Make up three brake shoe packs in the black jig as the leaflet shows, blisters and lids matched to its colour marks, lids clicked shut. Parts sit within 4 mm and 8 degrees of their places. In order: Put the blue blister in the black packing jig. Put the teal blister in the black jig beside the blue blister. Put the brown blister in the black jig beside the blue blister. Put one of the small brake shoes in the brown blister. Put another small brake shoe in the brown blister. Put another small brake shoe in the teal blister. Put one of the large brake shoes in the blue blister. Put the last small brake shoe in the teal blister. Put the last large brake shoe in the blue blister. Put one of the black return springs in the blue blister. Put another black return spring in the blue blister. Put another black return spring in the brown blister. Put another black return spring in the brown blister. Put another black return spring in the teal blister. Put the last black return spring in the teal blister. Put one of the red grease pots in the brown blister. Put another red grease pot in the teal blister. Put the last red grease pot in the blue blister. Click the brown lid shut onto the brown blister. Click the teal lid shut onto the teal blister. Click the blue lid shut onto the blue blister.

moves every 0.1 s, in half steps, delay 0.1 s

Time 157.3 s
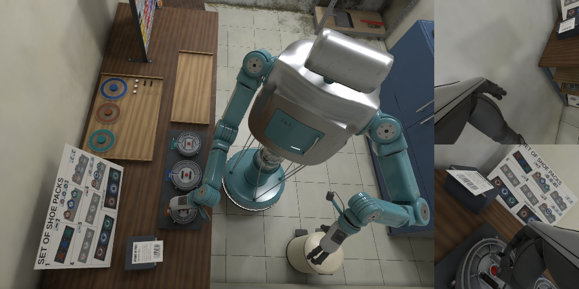C565 R486782302495600500400495503000t517536606i519555608m506545563e532737373 L607726264500600500553500585096t515512623i521394624m504394625e687709288

R500520500
hold
hold
hold
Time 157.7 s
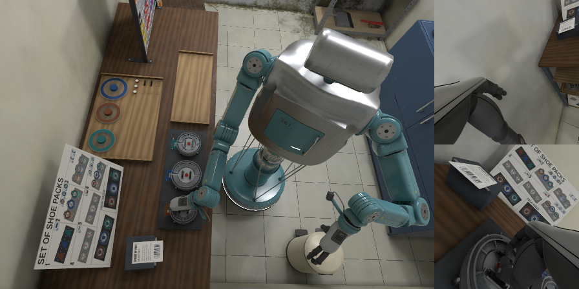C565 R486786302495600500400495503000t517536606i519555608m506545563e532737373 L607726264500600500553500585096t515512623i521394624m504394625e687709288

hold
Rt501503499i501497499
Rt501500500i500499500
Rt500499500i500501500
Rt500498500i500502500
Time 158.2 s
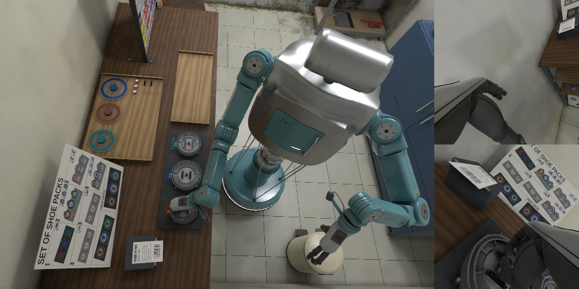C565 R486786302495600500400495503000t518535606i519555609m506545563e532737373 L607726264500600500553500585096t515512623i521394624m504394625e687709288

Rt499497500i499503500
Rt500497500i499506500m500499503
Rt500499500
Rm500499503
